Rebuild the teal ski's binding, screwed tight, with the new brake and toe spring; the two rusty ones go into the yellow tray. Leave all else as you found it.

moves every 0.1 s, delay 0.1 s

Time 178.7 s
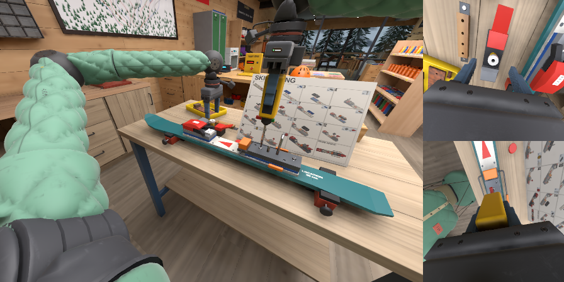C534 R540532340500600500554500584042e643492270 L501569406500600500446500416072e381516366

R500505499
R500506498
R500507499
R500508499
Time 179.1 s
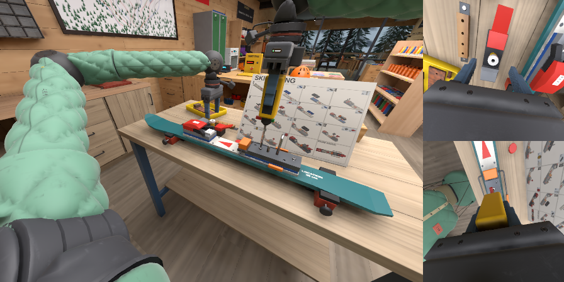C534 R540532341500600500554500584042e644492271 L501569406500600500446500416072e381516366

hold
hold
hold
R500508498
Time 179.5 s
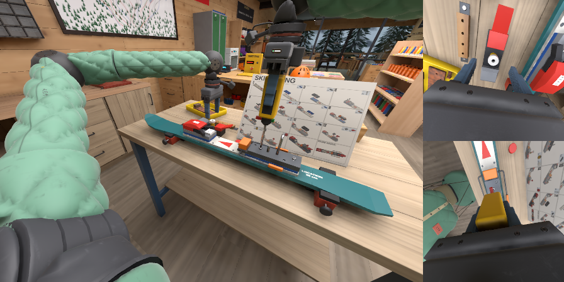C534 R540532341500600500554500584042e643492271 L501569406500600500446500416072e381516366

hold
hold
R501508499
hold
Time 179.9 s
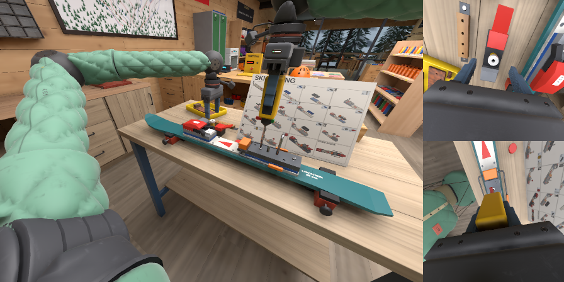C534 R540533341500600500554500584042e644493271 L501569406500600500446500416072e381516366

hold
R500508498
hold
hold
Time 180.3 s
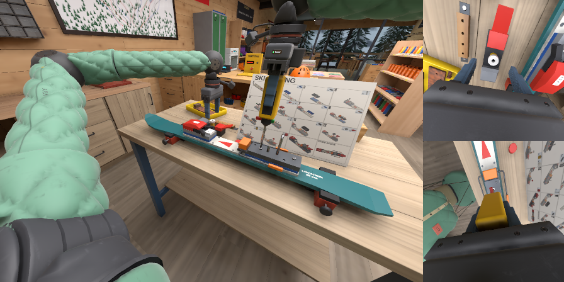C534 R540533341500600500554500584042e644493271 L501569406500600500446500416072e381516366

R500507499
hold
hold
hold
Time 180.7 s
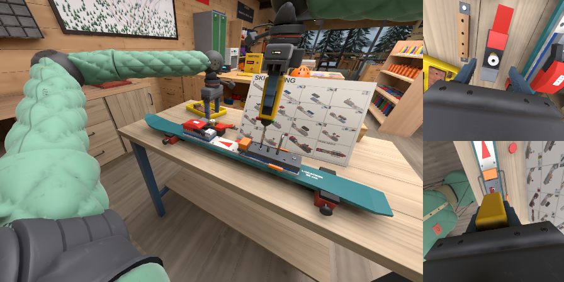C534 R540533341500600499554500584042e644493271 L501569406500600500446500416072e381516366

hold
hold
hold
hold
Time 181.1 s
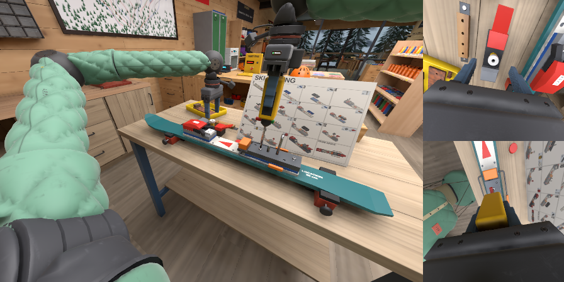C534 R540533341500600500553500585042e644493271 L501569406500600500446500416072e381516366

hold
hold
hold
hold
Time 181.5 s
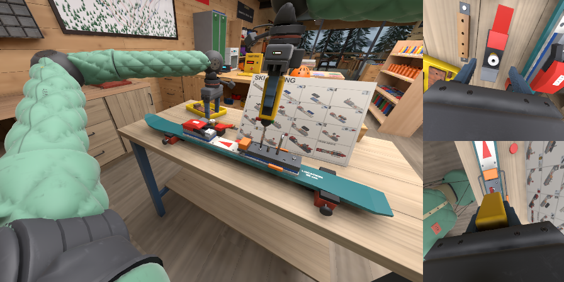C534 R540533341500600500552500585042e644493271 L501569406500600500446500416072e381516366

hold
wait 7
R500501498
R501497499
R503492503
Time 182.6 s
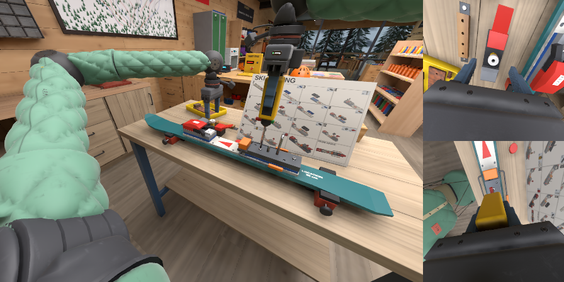C534 R540533341500600500553500585042e644493271 L501569406500600500446500416072e381516366

R507488505
R514486503e503498495
R522484497e508496487
R528490486e516501481
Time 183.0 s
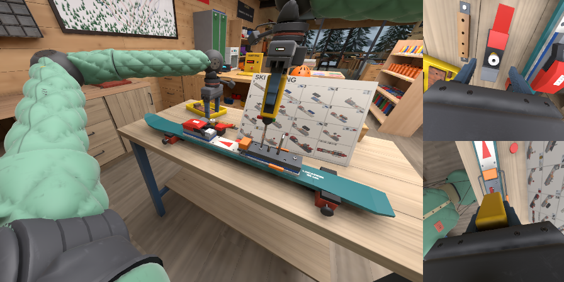C534 R544530342499600499554502584042e646492267 L501569405500600500446500416072e381516365

R533497478e524509477
R534498473
R529497471500500500500
R517500475
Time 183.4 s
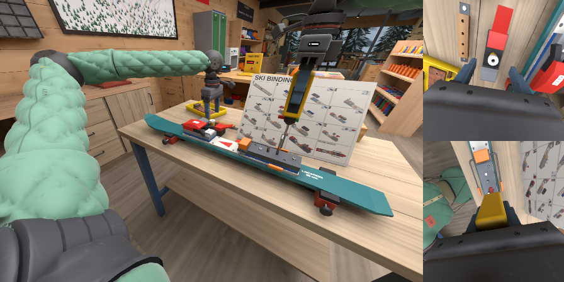C534 R557530333500600500554500584042e657496255 L501569406500600500446500416072e381516366

R508503482
R503505490
R501505496
R501503499
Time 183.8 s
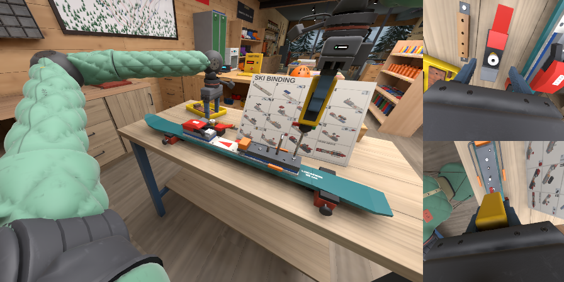C534 R561532327500600500554500584042e660497252 L501569406500600500446500416072e381516366

hold
R500499498
hold
R500500498
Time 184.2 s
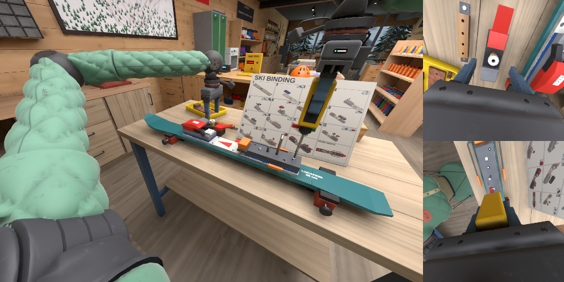C534 R561532327500600500554500584042e660497252 L501569406500600500446500416072e381516366

R500502499
R500505499
R500506499
R500507499
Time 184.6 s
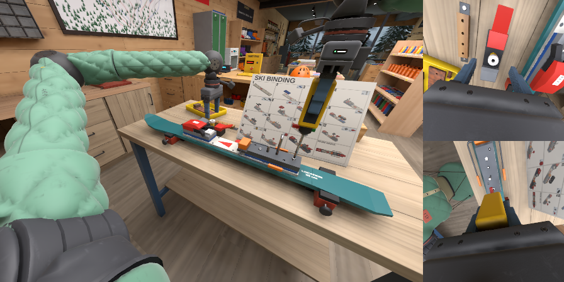C534 R561532327500600500554500584042e660498252 L501569406500600500446500416072e381516366

hold
R501508499
hold
hold
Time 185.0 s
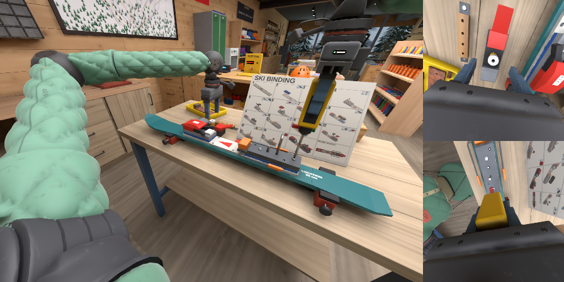C534 R561533328500600500554500584042e660498252 L501569406500600500446500416072e381516366

hold
R500508499
hold
R500508498
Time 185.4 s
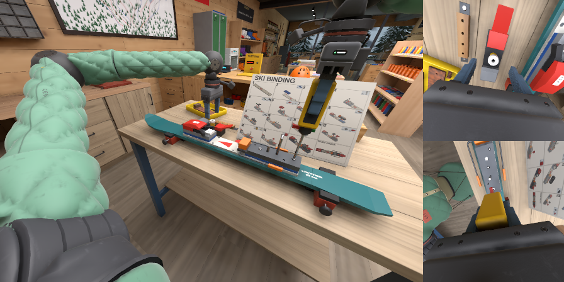C534 R561533328500600500554500584042e660498252 L501569406500600500446500416072e381516366

hold
hold
hold
R500507499
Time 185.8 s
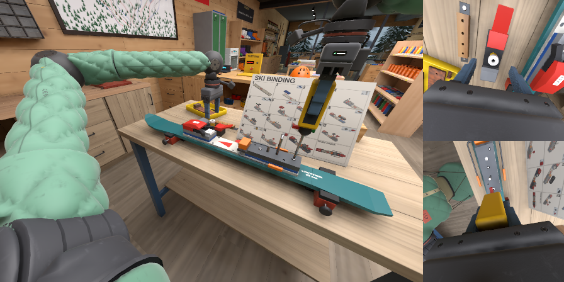C534 R561533327500600500554500584042e660498252 L501569406500600500446500416072e381516366

hold
hold
hold
hold
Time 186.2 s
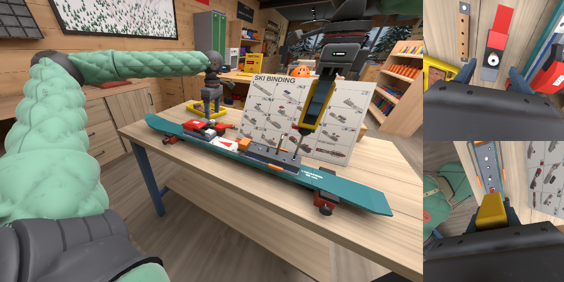C534 R561533327500600500554500584042e660498252 L501569406500600500446500416072e381516366

hold
hold
hold
hold
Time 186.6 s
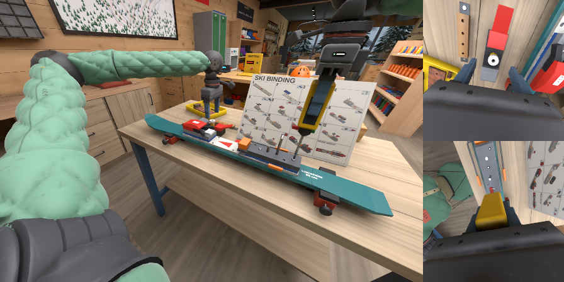C534 R561533327500600500552500585042e660498252 L501569406500600500446500416072e381516366

hold
hold
hold
R500501499
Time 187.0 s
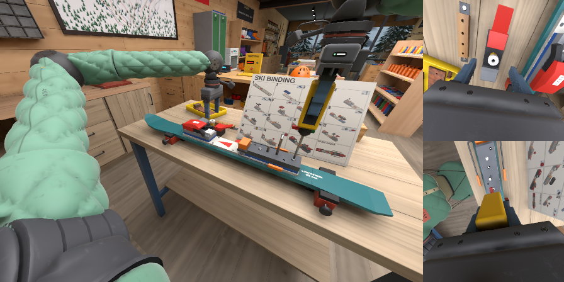C534 R561533327500600500552500585042e660498252 L501569406500600500446500416072e381516366

R501496500e499499501
R505491505
R509484511501503500500
R518472519502508499500
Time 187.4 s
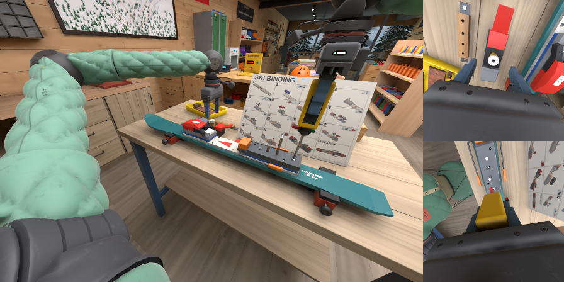C534 R562533328498600497552504585042e660499253 L501569406500600500446500416072e381516365

R526459525505513497500
R528462525503515498500
R531464527501517499500e492489501
R533463530500518500500e490487503
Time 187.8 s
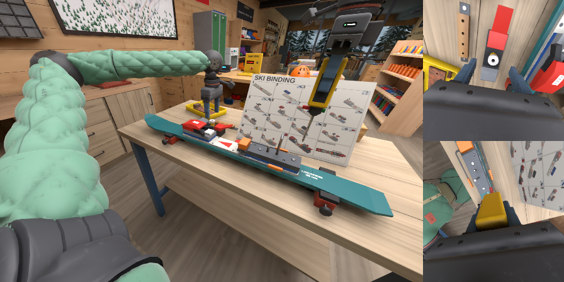C534 R572519339500600500567500574042e657493251 L501569406500600500446500416072e381516366

R534463530500518500500e485478500
R534465529501518500500e481473499
R534464528501519499500e481479504
R534464530501519499500e481484511
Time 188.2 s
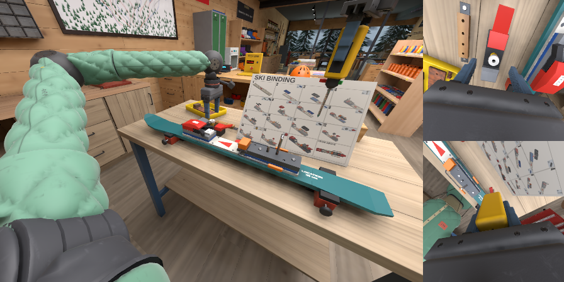C534 R586505352499600499585501553042e651482249 L501569406500600500446500416072e380516365

R535466532501519500500e475478511
R536469531501519500500e473480514
R537468531501520499500e474487521
R536470532500520499500e474495529
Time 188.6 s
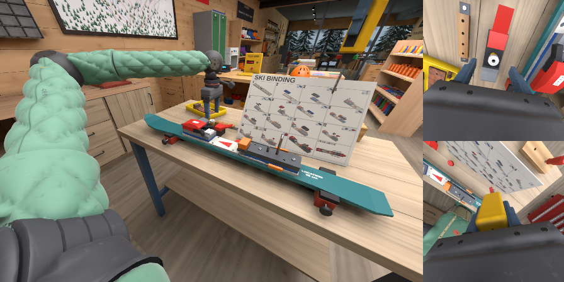C534 R601491366499600500596501527042e641474253 L501569406500600500446500416072e381516365

R537472533500520500500e472498534
R538477533501521500500
R540479535501522499500
R541485535500522499500
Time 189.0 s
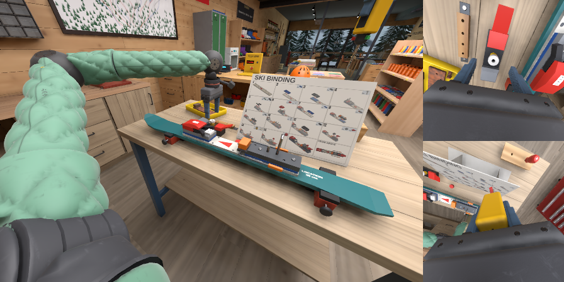C534 R617481381499600500600501497042e630473265 L501569406500600500446500416072e381516365

R540492536500522499500
R539504534501521499500
R535517530501519499500
R530531523500516499500
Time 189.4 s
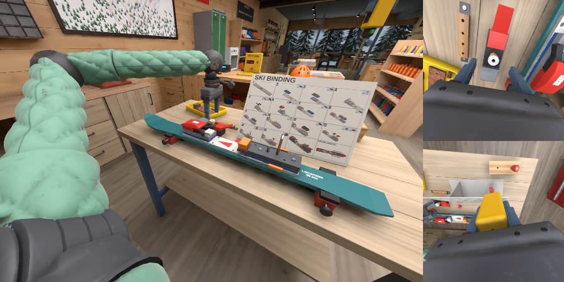C534 R634480397499600500594501467042e616481284 L501569406500600500446500416072e381516365

R522543517500513499500
R515551509501508499500
R509554503501505500500
R504553499e524521497
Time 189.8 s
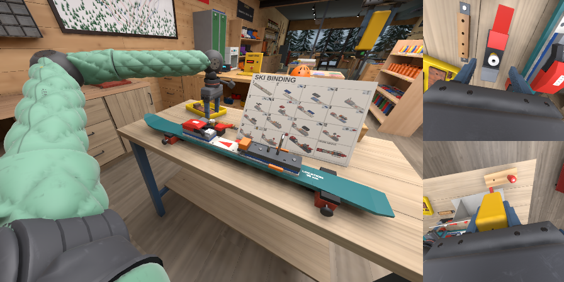C534 R642500404501600500588499452042e625488284 L501569405500600500446500416072e381516365

R500554499e521521499
R499553499e519522500
R499550499
R500538498
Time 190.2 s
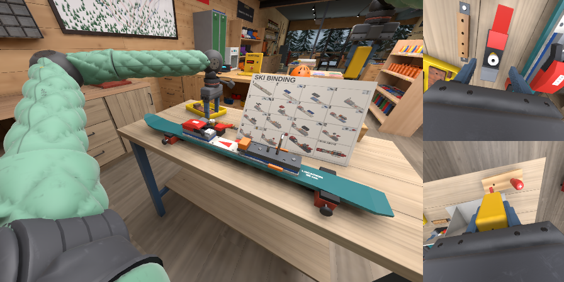C534 R642523405500600500587500451042e636494279 L501569405500600500446500416072e380516365

R501524497
R500510497
R499502498
hold
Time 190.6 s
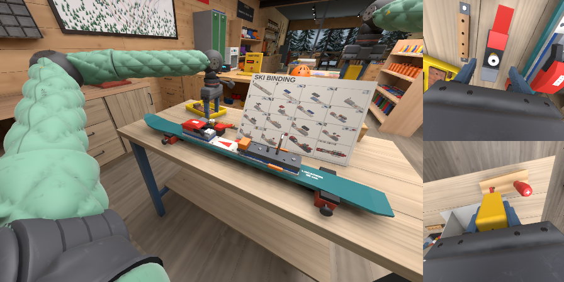C534 R642533405500600500587500451042e639497278 L500569405500600500446500416072e380516365

hold
R501498498
hold
R502498497
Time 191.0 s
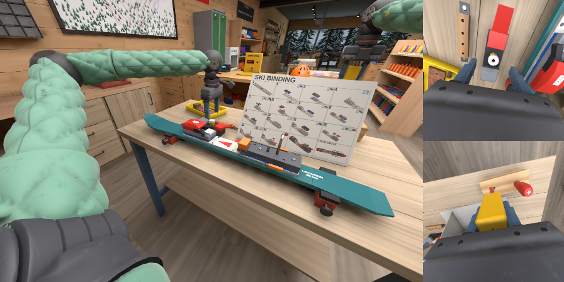C534 R642534405500600500587500451042e639497278 L501569405500600500446500416072e380516365

hold
R501497497
hold
hold
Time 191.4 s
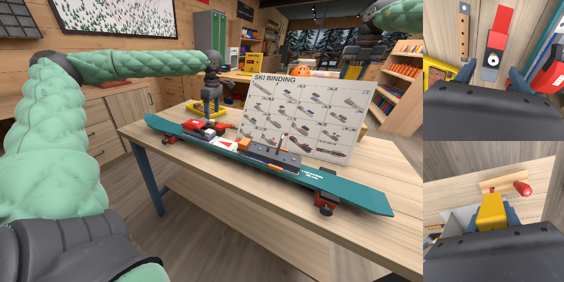C534 R643534404500600500587500451042e639497278 L501569405500600500446500416072e380516365

R501498498
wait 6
R499497498
hold
hold
hold
R500502499
